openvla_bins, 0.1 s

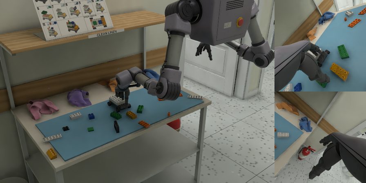R 446 -235 2027, 2 90 44, -60 -34 72, 96, tips 15 -12 123, 26 105 124, 5 106 125, -16 106 122, -40 102 103. L -68 61 1769, 2 90 45, 15 44 -89, 83, tips 15 2 124, 25 -96 125, 5 -96 125, -11 -40 66, -27 -37 59. Base. Camera 935, -1 -90 -44

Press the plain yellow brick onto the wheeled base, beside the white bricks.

128 128 128 128 128 128 255 128 128 128 128 128 128 128 128 128 128 128 128 128 128 128 130 131 125 128 116 121 222 128 128 128 128 128 128 128 128 128 128 128 128 128 128 128 128 128 128
